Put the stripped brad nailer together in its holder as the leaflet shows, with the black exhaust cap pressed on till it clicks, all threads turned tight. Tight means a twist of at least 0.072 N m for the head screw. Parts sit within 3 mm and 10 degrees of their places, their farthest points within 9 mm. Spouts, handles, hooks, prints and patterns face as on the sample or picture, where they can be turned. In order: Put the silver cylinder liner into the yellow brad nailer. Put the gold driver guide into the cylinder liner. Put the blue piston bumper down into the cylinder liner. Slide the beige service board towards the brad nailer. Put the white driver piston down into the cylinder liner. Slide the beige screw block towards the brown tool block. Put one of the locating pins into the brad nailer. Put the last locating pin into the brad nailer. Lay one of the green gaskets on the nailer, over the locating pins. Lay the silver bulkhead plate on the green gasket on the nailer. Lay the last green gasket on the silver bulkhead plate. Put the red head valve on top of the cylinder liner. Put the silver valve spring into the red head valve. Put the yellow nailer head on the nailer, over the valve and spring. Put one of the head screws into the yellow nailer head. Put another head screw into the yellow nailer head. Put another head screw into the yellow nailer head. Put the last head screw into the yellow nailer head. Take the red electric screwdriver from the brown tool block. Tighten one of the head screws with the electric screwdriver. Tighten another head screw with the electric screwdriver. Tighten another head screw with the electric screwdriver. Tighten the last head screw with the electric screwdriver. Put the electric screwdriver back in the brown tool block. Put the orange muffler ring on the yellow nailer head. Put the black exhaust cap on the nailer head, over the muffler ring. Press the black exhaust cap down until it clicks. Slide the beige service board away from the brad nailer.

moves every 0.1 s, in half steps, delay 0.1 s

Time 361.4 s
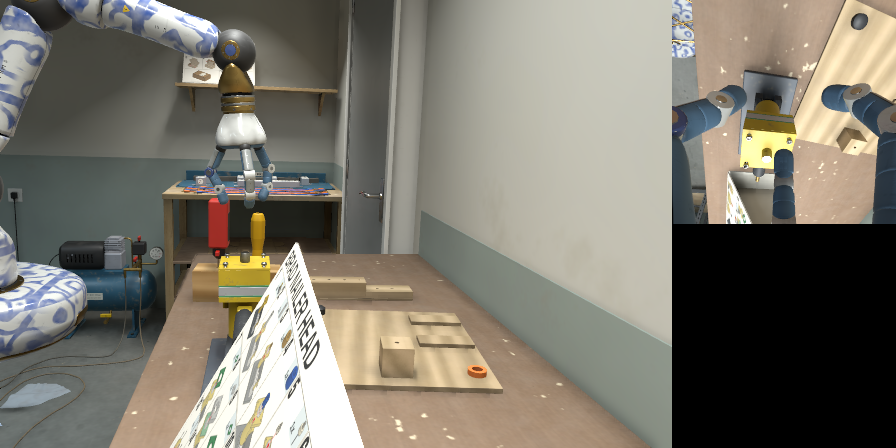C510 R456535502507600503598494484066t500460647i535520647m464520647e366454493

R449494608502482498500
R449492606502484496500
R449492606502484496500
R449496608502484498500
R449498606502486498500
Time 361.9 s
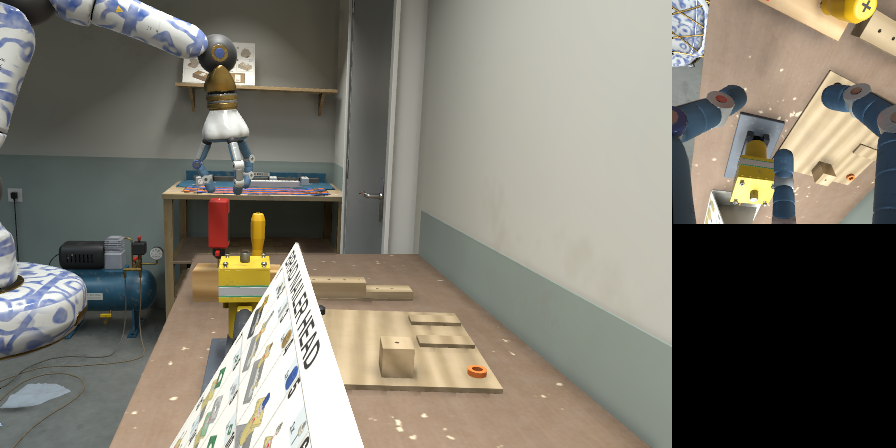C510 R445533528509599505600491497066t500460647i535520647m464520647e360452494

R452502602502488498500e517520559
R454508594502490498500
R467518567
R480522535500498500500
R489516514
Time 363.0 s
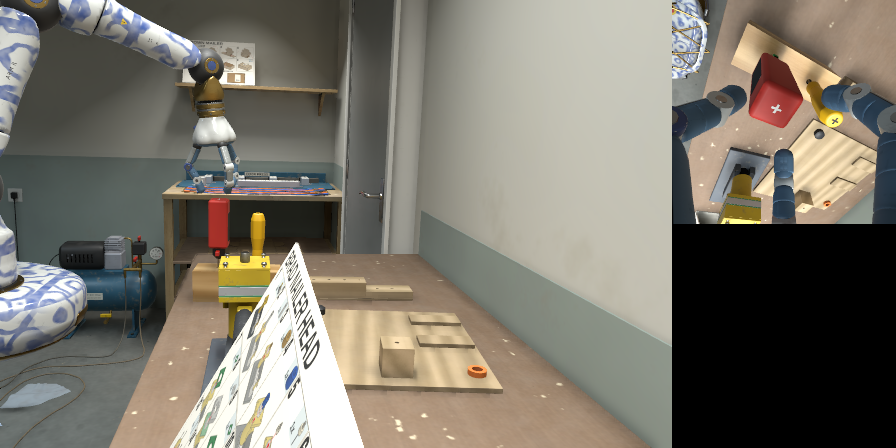C510 R435537551510599507599490506066t500460647i535520647m464520647e358454502

R492500498
hold
hold
R498516496
R500534494
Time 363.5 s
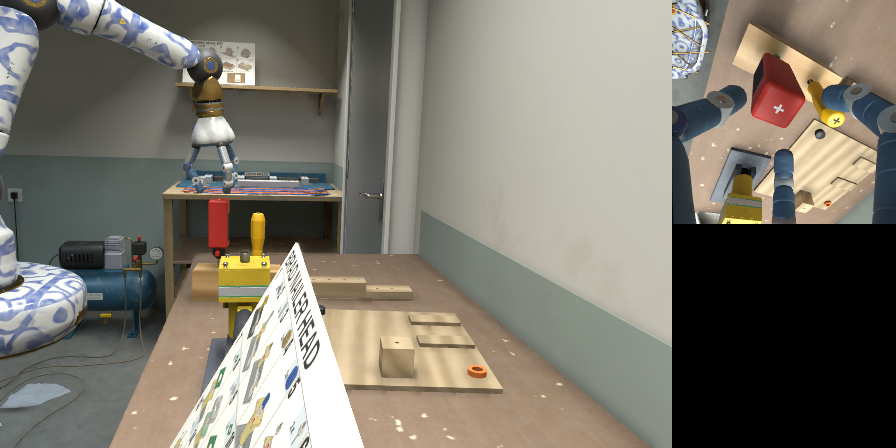C510 R435537551510599507599490506066t500460647i535520647m464520647e358453502

R500548496
R496554498
R494558498
R496558498
R496556498
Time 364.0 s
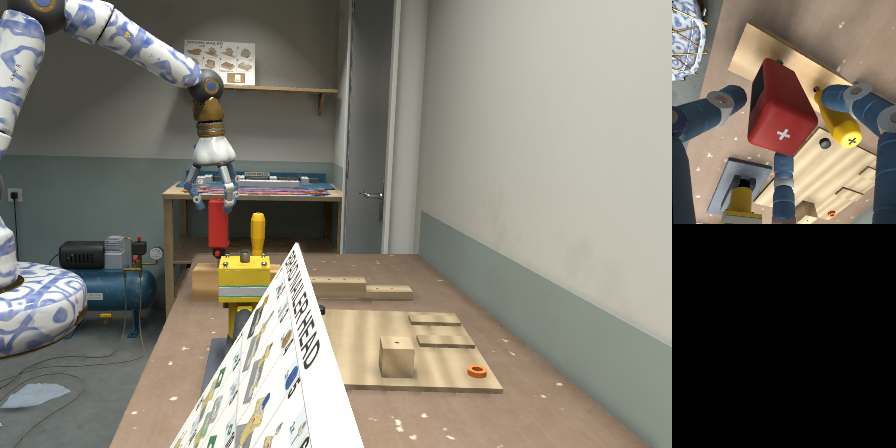C510 R436548550509599507599490506066t500460647i535520647m464520647e360455505

R496554500
R496548500
R496536500
R494520500
hold
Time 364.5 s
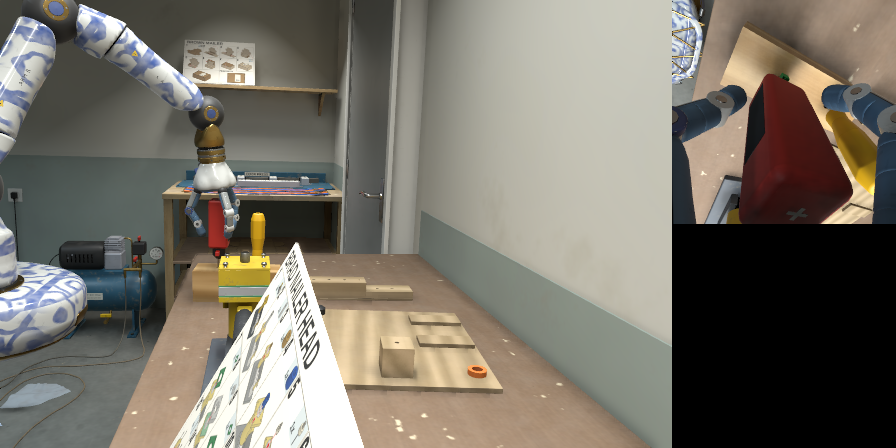C510 R436561550509599507599490506066t500460647i535520647m464520647e363458509

hold
hold
R498500498t500507500i495497500m505497500
R498502498t500512500i490494500m510495500
Rt500513500i489494500m511494500
Rt500512500i489494500m511494500
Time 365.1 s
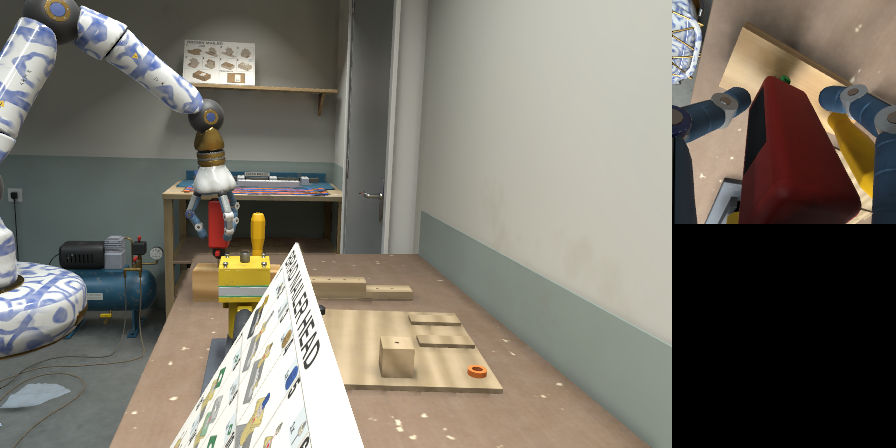C510 R436562550509599507599490506056t500465647i532518647m468518647e363458509

Rt500507498i493496498m506496498
Rt500519491i477486488m522487489
Rt500530483i464479475m535480476
Rt500533481i461477472m538479473
hold
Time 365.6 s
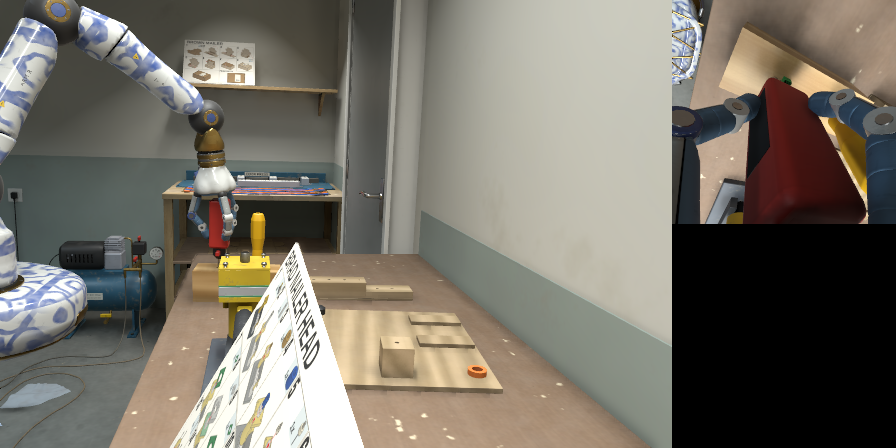C510 R436563550509599507599490506042t500473646i526515646m474514646e364458510

Rt500531483m538479474
hold
R498494500
R498484500
R498472500
R496456498
R494446498
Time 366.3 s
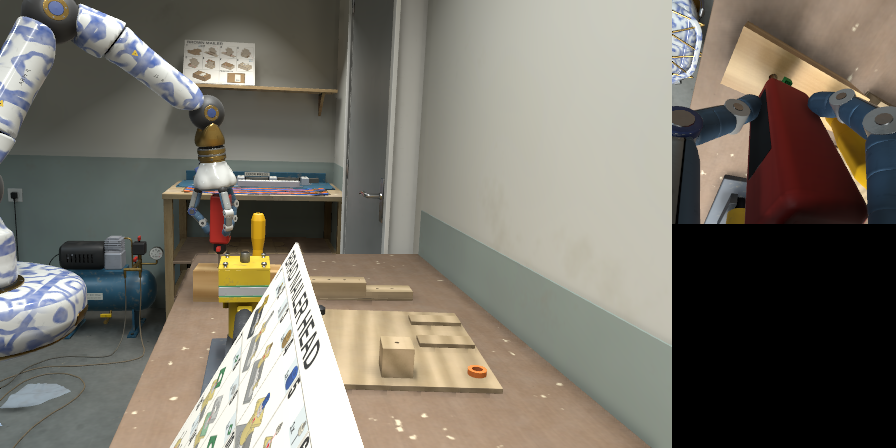C510 R436558550509599507599490506041t500473646i526515646m474515646e362457508

R494440500
R494442500
R496452500
R496460498
R498464496
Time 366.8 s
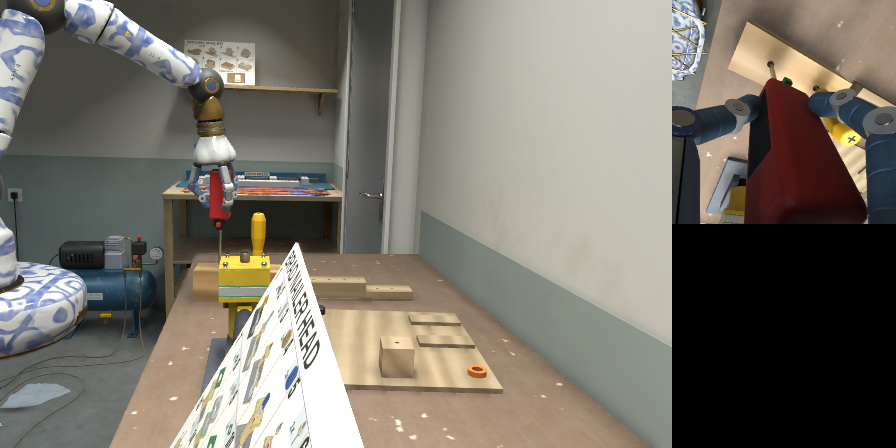C510 R436546550510599507599490506041t500473646i526515646m475515646e360455504

R502460490i461478472m538480473
R521458469
R542456446
R559458426
R566462419e559524519
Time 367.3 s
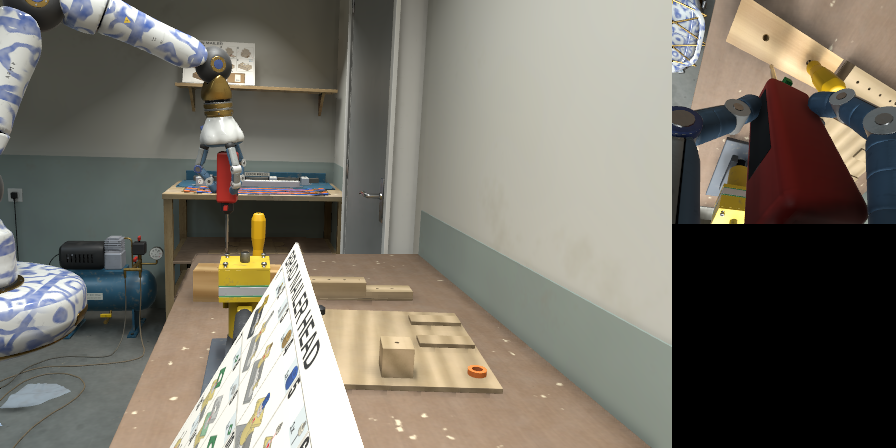C510 R444534540509599507599490506041t500473646i526515646m475515646e361454499

R566464417
R564466415
R558466408498500498500
R550466404
R538466400
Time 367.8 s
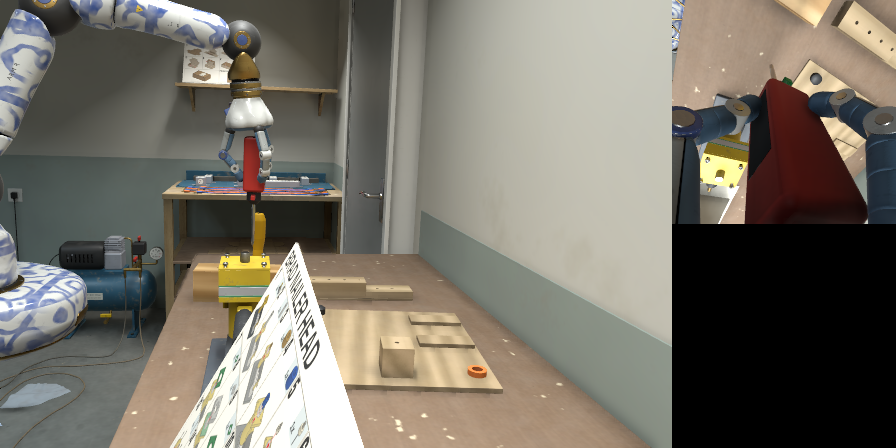C510 R460526520509599507599490506041t500474646i526515646m475515646e368455498

R527466395
R511464390
R499464390
R487466391
R477468393
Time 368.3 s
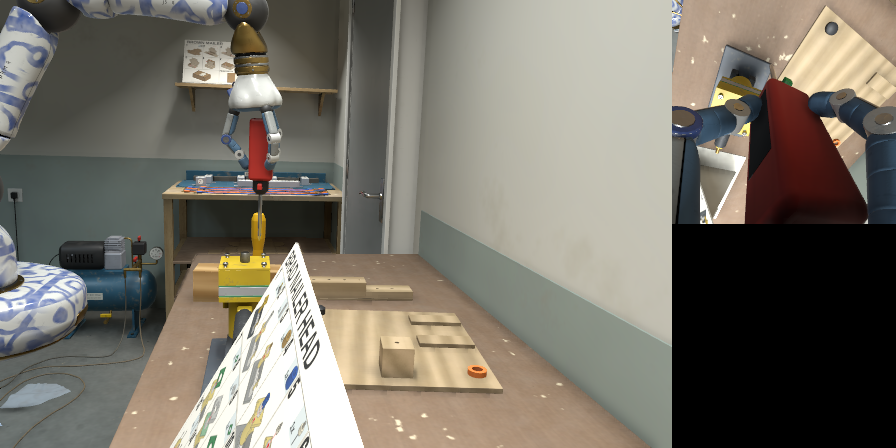C510 R465517490510599507599490506041t500474646i526515646m475515646e371454488

R471470391
R467474390
R468486397
R470500409t500530484i460479471m539480473e540516494
R479516437
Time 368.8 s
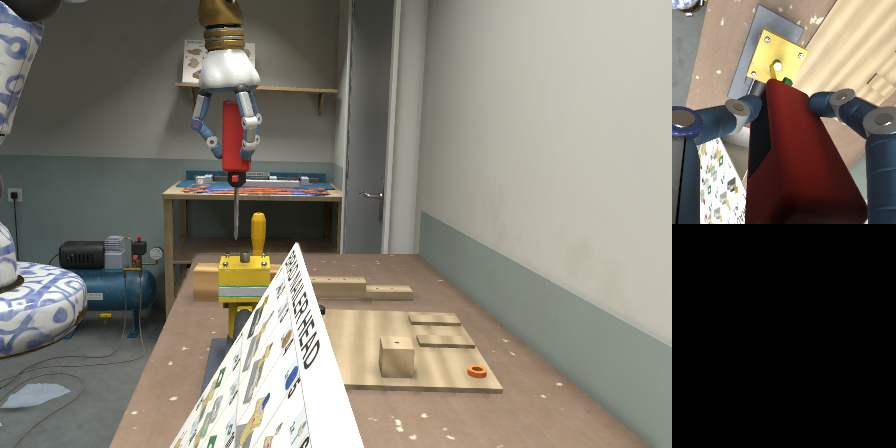C510 R459512465510599507599490506041t500474646i526515646m475515646e368452481

R487526469
R492520490
R494506498498500500500
hold
R494498502
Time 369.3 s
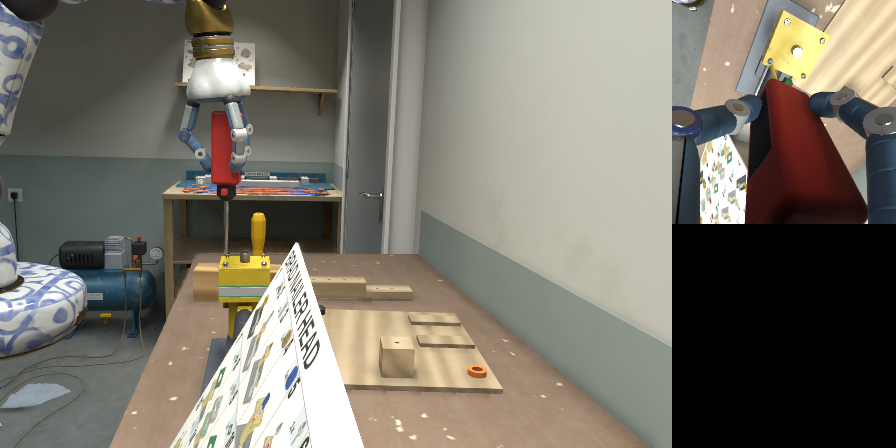C510 R457516459510599507599490506041t500474646i526515646m475515646e368452480

R494500502
R492508502498500498500
R490514504498500496500
R492514504
R494508500
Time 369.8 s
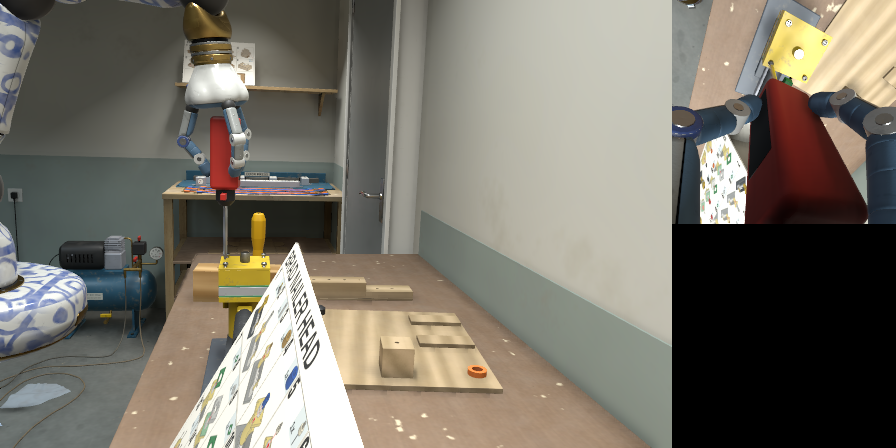C510 R456519459511599506599488506041t500474646i526515646m475515646e366452480

R496504498
R496504498
R496506500
R496510500
R496514500
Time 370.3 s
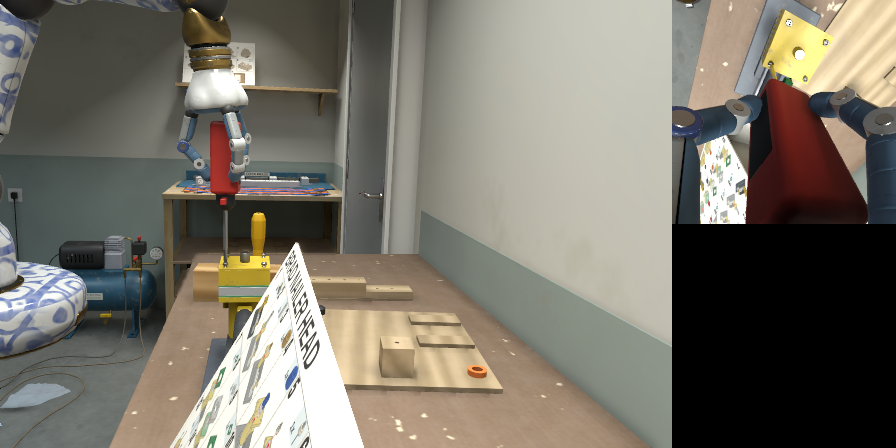C510 R457520459512599506599488506041t500474645i526515646m475515646e367452480

R496516500t500528485m539480473
R496516502
hold
hold
R496516502t500529484i461477473m536477474
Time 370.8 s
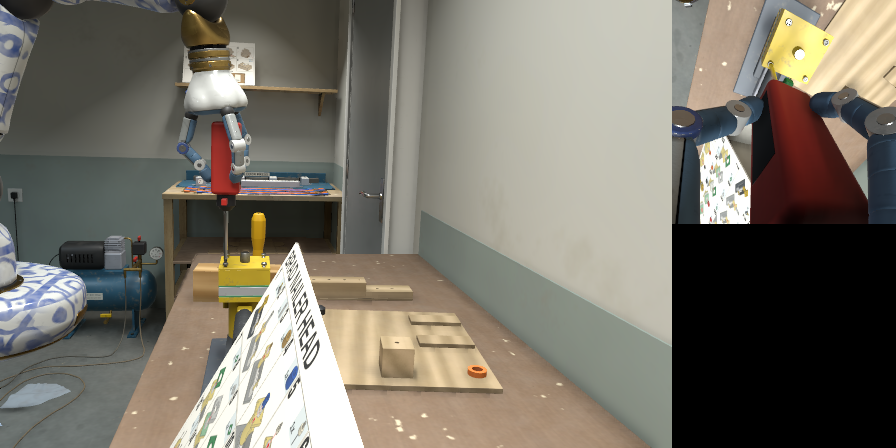C510 R457521459512599506599488506041t500475645i526516646m475517646e366452480

hold
hold
hold
R496516502
hold
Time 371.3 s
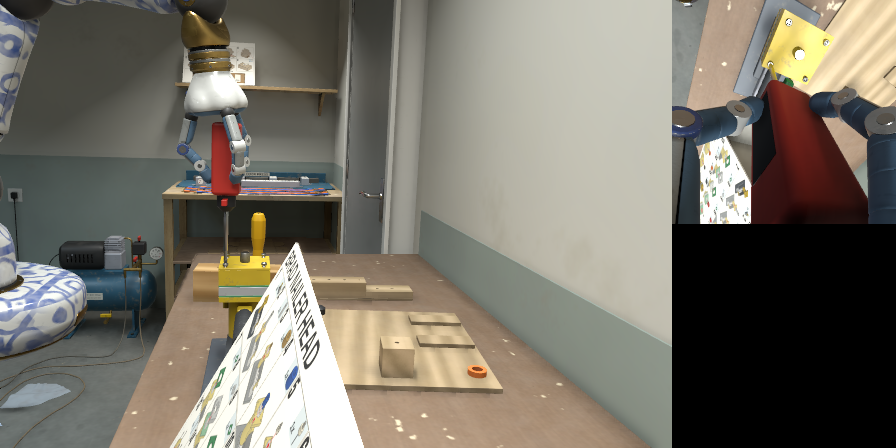C510 R457521459512599506599488506041t500475644i526515646m475516645e366452480

hold
hold
hold
hold
R496514502
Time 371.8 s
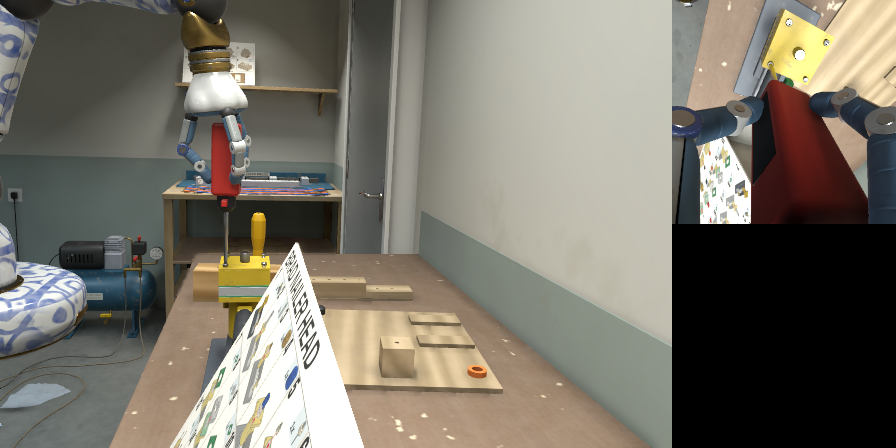C510 R457521459512599506599488506041t500475644i526515646m475516645e366452480

hold
hold
R496514500
hold
hold
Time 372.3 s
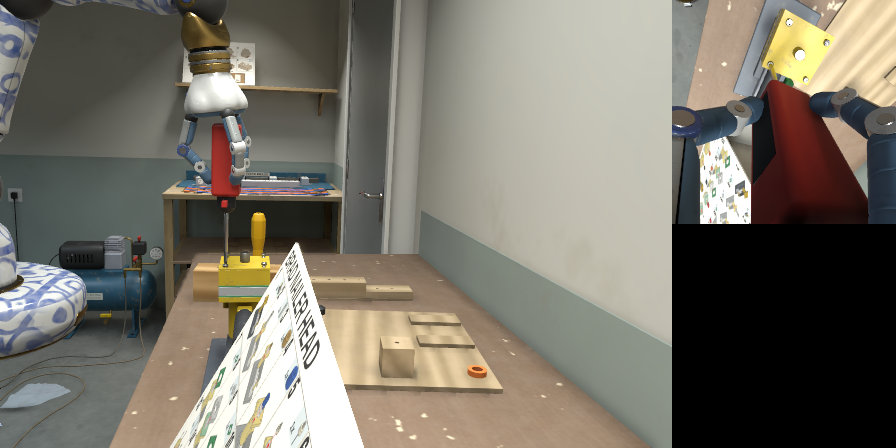C510 R457522459512599506599488506041t500475644i526515646m475516645e366452480

hold
hold
Ri459480473m534475475
Rt500527485i454485472m528475478
Rt500526486i452490473m526472479
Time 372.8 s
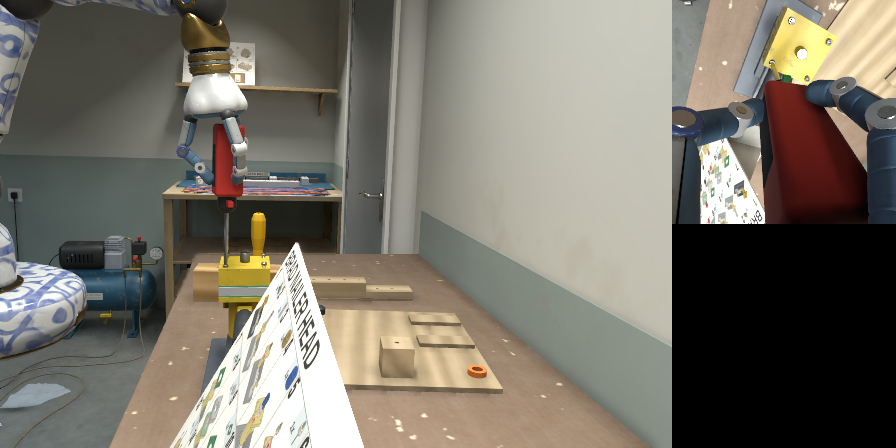C510 R457522458512599506599488508039t500477643i533508645m482519644e367452480

R496510506
Ri451491472m525471478
R496510506500502500500
R496506504500494500500
R496504504500482500500t501525487i450492472m525470478
R496502504500474502500
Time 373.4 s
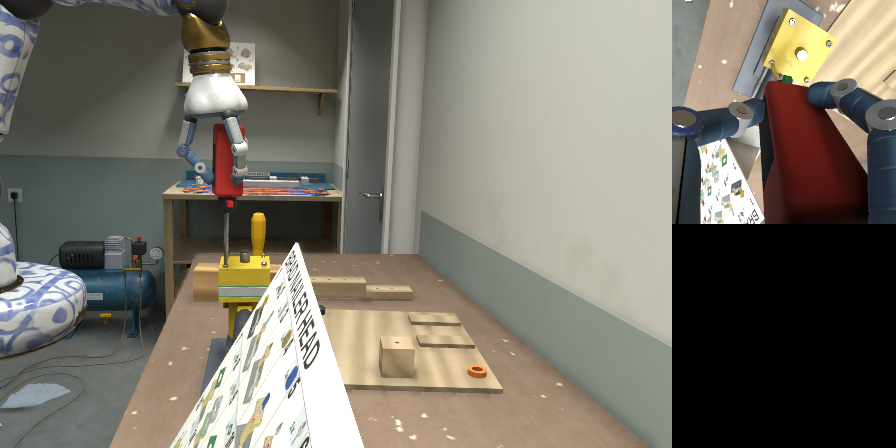C510 R457522458512599506599488511039t500477643i532510646m481518644e367452480

R496500502500468500500
R496498502500468500500t501526486i452488470m529473477
R496498500500472500500
R496496500502474500500t501526486i457485472m535478477
R496496500502476500500t501526486m537480476
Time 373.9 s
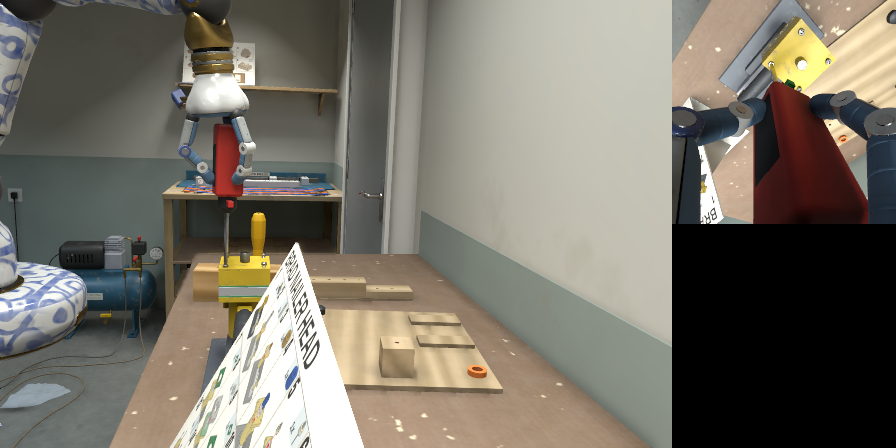C510 R457522459509599508591488539038t500477644i524516646m473511645e368452479

R496494500502478500500t501526486i462482473m539483476
R494492500500480500500t501526486i463480473m541484475
R494492502500486500500t501525486i465478473m543486474
hold
R496498500502500500500i467475474m545488473
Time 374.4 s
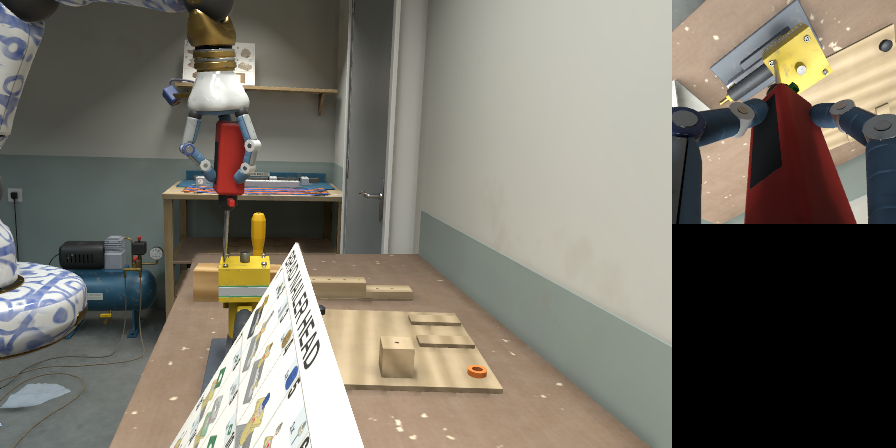C510 R457521459507599510582489556038t500478644i519520645m469508645e370453478

hold
Rt500524487i467474474m546489473
R496498502
R500486506500504500500i466474473m546489473
R507474516500510500500
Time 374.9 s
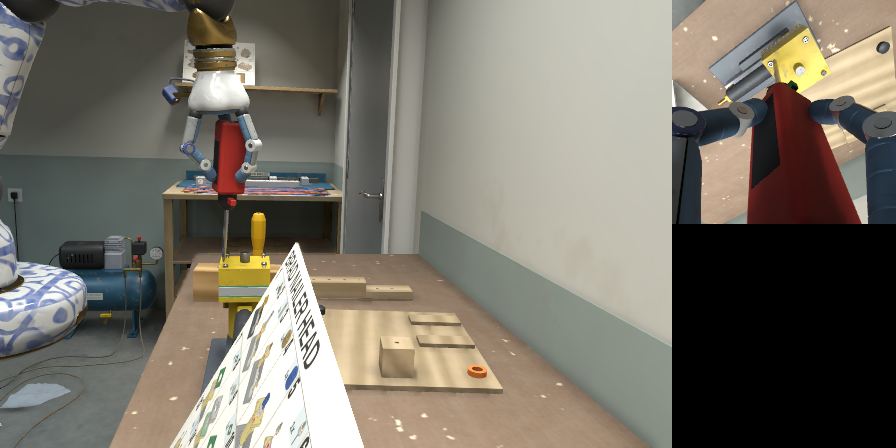C510 R457520459507599511582488556038t500478644i521518645m471510645e370453478

R521470535500530498500
R534478553500552498500i462477472m543487473
R539486564500564500500
R539496564500562500500
R528510549500544500500i458480470m539484474
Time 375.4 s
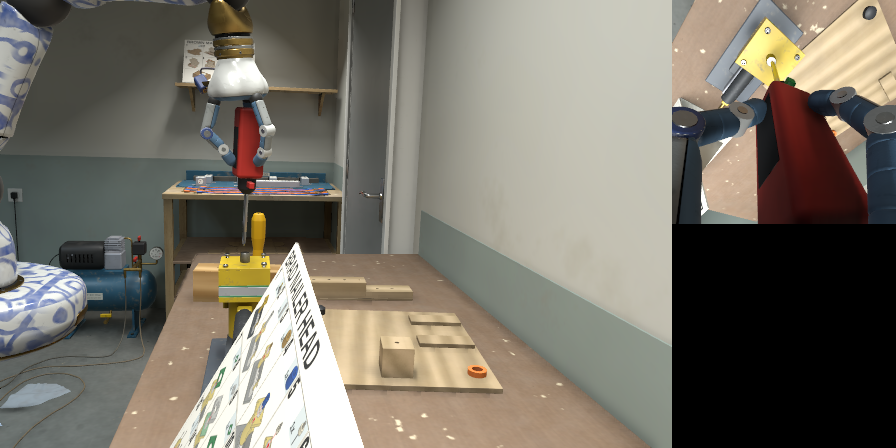C510 R464515469510599508596488527038t500478644i527513646m476515645e373454482

R515520531500524498500
R503514512
R498506502t500523488i456481470
hold
hold
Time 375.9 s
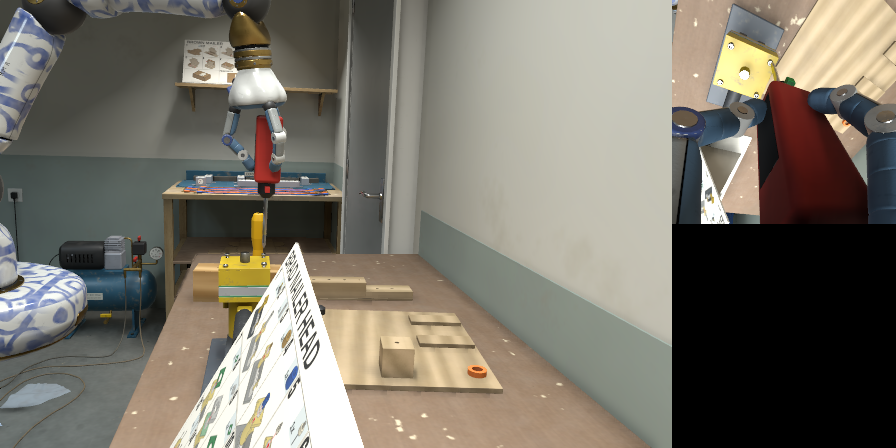C510 R469518476511599506599488506038t500478644i528513646m477516645e376456486

R488502497498500496500i456482470
R484508495498500492500
R486508497
R492506498
R498504498i456483470m538482474
